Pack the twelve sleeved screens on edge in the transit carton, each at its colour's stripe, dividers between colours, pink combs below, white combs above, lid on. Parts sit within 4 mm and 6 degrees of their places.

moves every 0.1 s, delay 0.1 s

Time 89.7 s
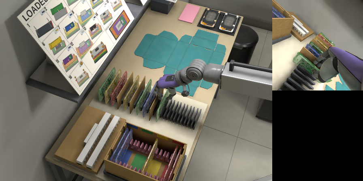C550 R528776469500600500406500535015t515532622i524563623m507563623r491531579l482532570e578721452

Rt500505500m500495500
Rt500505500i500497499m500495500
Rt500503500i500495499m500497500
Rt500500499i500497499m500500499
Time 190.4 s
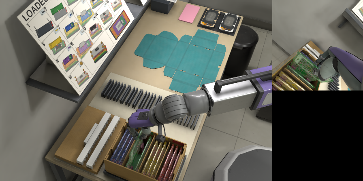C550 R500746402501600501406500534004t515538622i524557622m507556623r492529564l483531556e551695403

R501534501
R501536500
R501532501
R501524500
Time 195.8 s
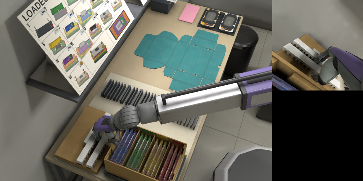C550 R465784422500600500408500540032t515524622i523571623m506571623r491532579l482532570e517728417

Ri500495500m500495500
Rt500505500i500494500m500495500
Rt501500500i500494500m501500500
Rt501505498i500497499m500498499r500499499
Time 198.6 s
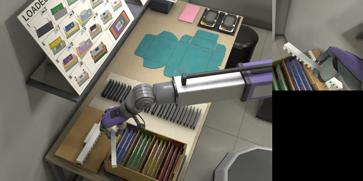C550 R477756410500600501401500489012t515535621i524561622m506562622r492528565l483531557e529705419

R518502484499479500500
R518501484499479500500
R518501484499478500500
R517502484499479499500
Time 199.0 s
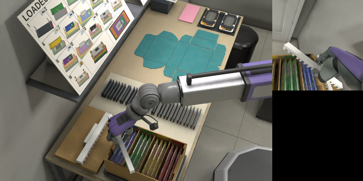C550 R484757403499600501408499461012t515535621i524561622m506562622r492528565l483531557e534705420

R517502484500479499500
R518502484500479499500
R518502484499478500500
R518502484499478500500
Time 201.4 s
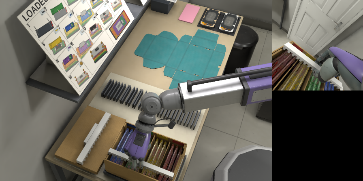C550 R502765386498600495460495409012t515535621i524561622m506562622r492528565l483531557e535713419

R501508501
R501505501
hold
Rt502517493i498488496r500501498
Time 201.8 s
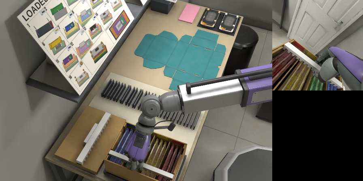C550 R502768386498600495460495409011t515535621i524562623m506562622r492528565l483531557e535716419

R501500500
hold
Rt501509497i499494499m500495498r500500499
R501499500t501500500i500500501m500501500r500499500
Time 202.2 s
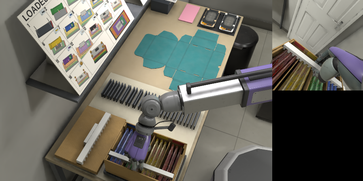C550 R502768386498600495460495409011t514535621i524561622m506562622r492529564l483531556e535716419

Rt500499500i500501500
hold
R501499501t500499500i500501500m500500499
hold
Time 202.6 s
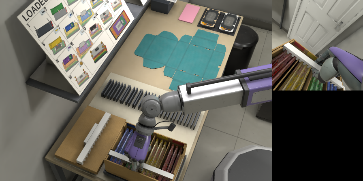C550 R502768386498600495460495409016t514533621i524564623m506564622r493528565l483531557e535716419

R501495501t500496500i500505500m500504500r500500501l500500501
R501487501t500491500i500511499m500507500r499500503l499500502
R501480500t501490500m500508500r499502507l499500508
R501478500t501494500i500503499m500504500l500499508
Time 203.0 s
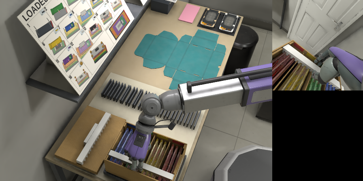C550 R502765386498600495460495409028t514527621i524571623m507570622r492528567l483531558e536714419

R500482500t501499501i500498500m500500501r500501505l500501509
Rt500501501r500501503l500501503
R501497501r500501503l500501502
Rr500501503l500501502
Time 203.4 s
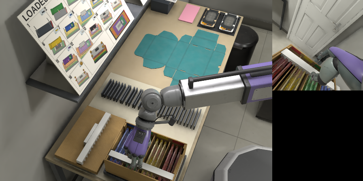C550 R502760386498600495460495409032t515524622i524571623m507571623r492530574l482531566e535709419

hold
R500499501t500498500i500502500m500502500r499501502l500501504
R498499504500503500500
R495499509500506500500
R491499515500511500500
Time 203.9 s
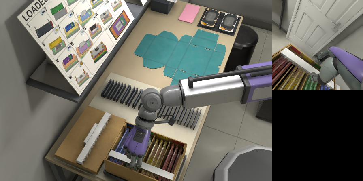C550 R501760387498600495458495410035t515522622i524573623m507573623r491531578l482532570e535709420

R487500520500514500500
R484500525500517500500
R482500527501519500500
R482500528501520500500
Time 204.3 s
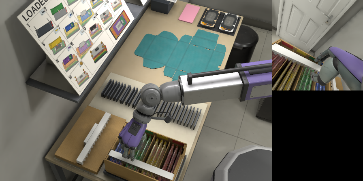C550 R495760395498600496440495420036t515522622i524573623m507573623r491531578l482532570e535709424

R482500528501520500500
R482500529501520500500
R482499528501520500500
R482499528500521500500
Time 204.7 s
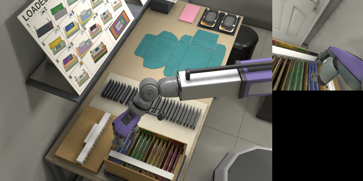C550 R488760406498600497421497439036t515522622i524573623m507573623r491531578l482532570e534709429

R482500528500521500500
R482500528501520500500
R481500528501520500500
R482500528501520499500
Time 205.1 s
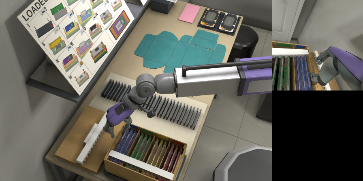C550 R480761417498600498407497463036t515522622i524573623m507573623r491531578l482532570e531709433

R482501527501520499500
R483504526501520500500
R483509525501521500500
R485515523501521500500
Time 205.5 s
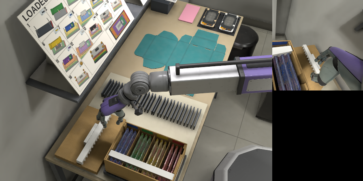C550 R473762428499600498400499490036t515522622i524573623m507573623r491531578l482532570e526710436

R486519521501520500500
R487521520501520500500
R487521520501520500500
R489520518501518500500
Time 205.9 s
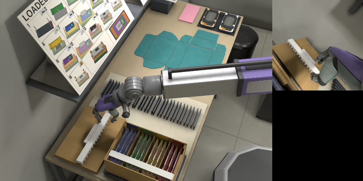C550 R466770437499600499402499518036t515522622i524573623m507573623r491531578l482532570e521716436

R490517515501516499500
R493513511501513499500
R495509508501509500500
R498504505
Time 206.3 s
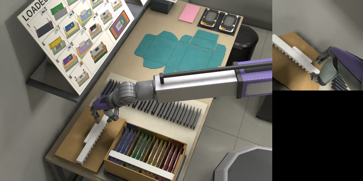C550 R463777442500600500408500538036t515522622i524573623m507573623r491531578l482532570e515722436

hold
hold
hold
R502506500500501500500
R502513500
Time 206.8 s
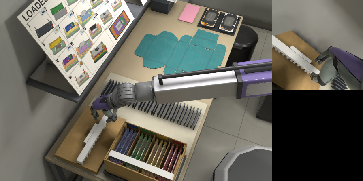C550 R462778443500600500408500540036t515522622i524573623m507573623r491531578l482532570e514723436

R502517500500501500500
R501515500t500503500i500499500m500498500
R501510500t500506500i500495500m500494500
R501504500
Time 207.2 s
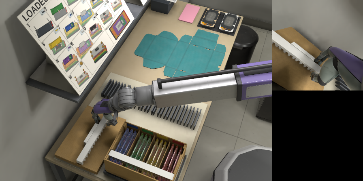C550 R462785443500600500409500541034t515523622i524573623m507572623r491531578l482532570e514729436

Rt500505500i500495500m500494500
Rt500505500i500495500m500494500
Ri500495500m500494500
Rt500499500i500495500m500499500
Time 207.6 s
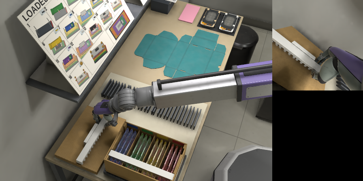C550 R462785443500600500409500541023t515528622i524566623m507566624r491531578l482532570e514730436

Rt500505498i500498499m500497498
Rt501515495i499495499m499493497r501499497l501500498
Rt502524491i498491497m499488495r501499496l501499496
Rt503525490i498488497m499487495l502499496
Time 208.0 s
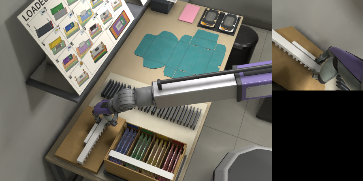C550 R462785443500600500409500541019t515530622i524564623m506564623r491531577l482532569e514730436

Rt503523491m499487495r500499496l502499496
Rr500499496l501500496
Rt502520492r500499496l501499496
R502494500i499490497r500499496l501499496
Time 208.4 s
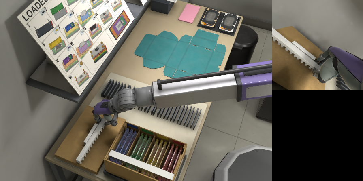C550 R462785443500600500409500541013t515534621i523562623m506562622r492530573l484531563e514730436

R504485499r500499496l501500496
R504473499
R504463499r500499496l500500498
R502454499r500499496l500500498
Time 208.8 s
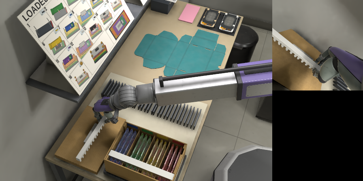C550 R463778443500600500409500541012t515535621i524562622m505561622r492529569l484531559e515725435

R502446499
R503448498500497500500
R506460497500492500500i498490497r500501497
R510476494500487500500
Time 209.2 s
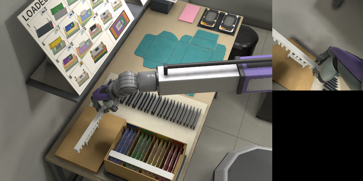C550 R464759442500600500408500539012t515535621i524562622m505561622r492528566l484531557e516709435

R514490491500483500500
R516498489500480500500
R516501489500479500500
R515501490499479500500
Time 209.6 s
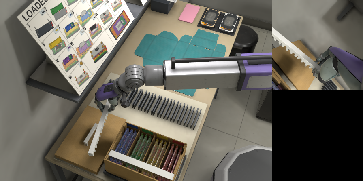C550 R469756438500600501401500516012t515535621i523561622m505561622r492529565l484531556e522704437

R516500490499479500500
R516500490499479500500
R516501489500479500500
R516501489500479500500t501518493r499500498
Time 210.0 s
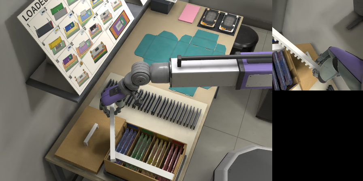C550 R475756434499600501401500486012t515535621i523561622m505561622r492529565l484531556e527704441

R516501489499479499500
R516500490499479499500
R516501490499479499500
R516501490500479500500
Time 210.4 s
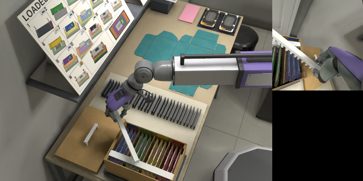C550 R481757429500600501409500458012t514535621i523561622m505561622r492528565l483531556e530705443

R516501489499479500500
R516501489499479500500
R516501490499479499500
R516501490500479499500
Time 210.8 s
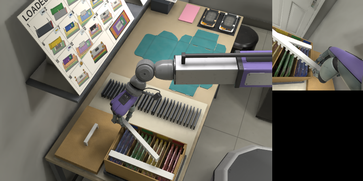C550 R487757425499600500425500434012t514534621i523561622m505561622r492528565l483531556e531705445

R516501489500479499500
R516500489500480500500
R514500490499482500500
R512500493499485499500
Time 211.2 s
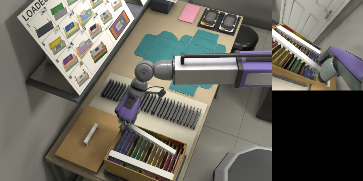C550 R493758421499600501446500416012t514534621i523561622m505561622r492528565l483531556e531706445

R509500495500489499500
R506500497500493499500
hold
hold
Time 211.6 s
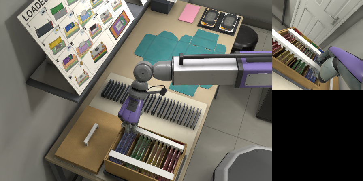C550 R496758418500600500459500409012t514534621i523561622m505561622r492528565l483531556e530706445

R501499500500500500500
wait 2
R501501501498499501500
R501504502497499502500
R501506502496499502500
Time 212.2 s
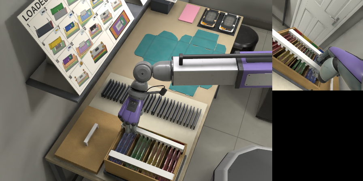C550 R496759418500600499459499409012t514534621i523561622m505561622r492528565l483531556e529707445

R501507501496499502500
R501508501497498501500
R502509501
R502510501
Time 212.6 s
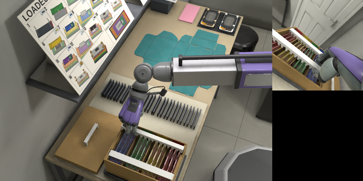C550 R496762419497600494461494408012t514534621i523561622m505561622r492528565l483531556e530711447

R501510500
R501510500
R501510500
R501506501
